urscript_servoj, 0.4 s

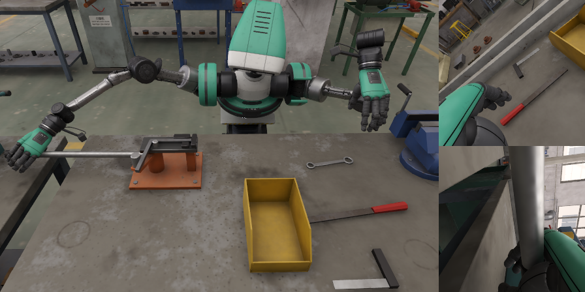R joints -14 131 -36 52 -113 -21 -134, 568 -828 47, 25 -70 -67, 96 12 24, 21, tips 15 29 124, 21 65 125, 4 65 125, -12 66 122, -27 68 109. L joints 119 45 -41 91 68 -116 32, 566 264 241, 1 0 -100, -100 0 -1, 96, tips 15 12 123, 21 -106 124, 4 -106 125, -13 -107 122, -28 -104 102. Torso joints 76. Camera 1270 -166 707, -77 1 -64, 1 100 0
servoj([-0.2458, 2.2843, -0.6229, 0.9125, -1.9754, -0.3644, -2.3446]) # right
rq_move(199) # right
set_thumb([0.015, 0.029, 0.124]) # right
set_index([0.021, 0.065, 0.125]) # right
set_middle([0.004, 0.065, 0.125]) # right
set_ring([-0.012, 0.066, 0.122]) # right
set_little([-0.027, 0.068, 0.109]) # right
servoj([2.0826, 0.7849, -0.7114, 1.5896, 1.1793, -2.0213, 0.5596]) # left
rq_move(0) # left
set_thumb([0.015, 0.012, 0.123]) # left
set_index([0.021, -0.106, 0.124]) # left
set_middle([0.004, -0.106, 0.125]) # left
set_ring([-0.013, -0.107, 0.122]) # left
set_little([-0.028, -0.104, 0.102]) # left
set_torso([0.076])

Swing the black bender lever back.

servoj([-0.3448, 2.3601, -0.6526, 0.8867, -1.9807, -0.3401, -2.1971]) # right
rq_move(238) # right
set_thumb([0.016, 0.037, 0.123]) # right
set_index([0.021, 0.064, 0.125]) # right
set_little([-0.027, 0.067, 0.109]) # right
